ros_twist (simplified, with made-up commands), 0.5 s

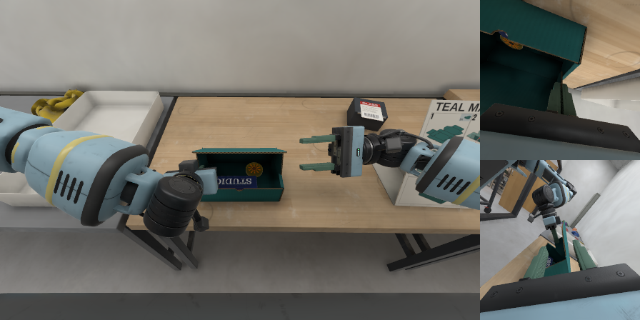R 468 -150 1003, -10 99 1, 64 6 76, 49. L 483 106 923, 79 1 -61, -6 100 -6, 2. Base. Head 0 50. Camera 186 0 1319, 64 0 -77, 0 -100 0

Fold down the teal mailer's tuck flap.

right_twist: {linear: {x: -0.014, y: 0.122, z: 0.022}, angular: {x: 0.15, y: 0.11, z: 0.03}}
right_gripper: {position: 0.043}
left_twist: {linear: {x: 0.000, y: 0.000, z: 0.000}, angular: {x: 0.00, y: 0.00, z: 0.00}}
left_gripper: {position: 0.003}
cmd_vel: {linear: {x: 0.000, y: 0.000}, angular: {z: 0.000}}
head: {pan: 0.00, tilt: 0.00}
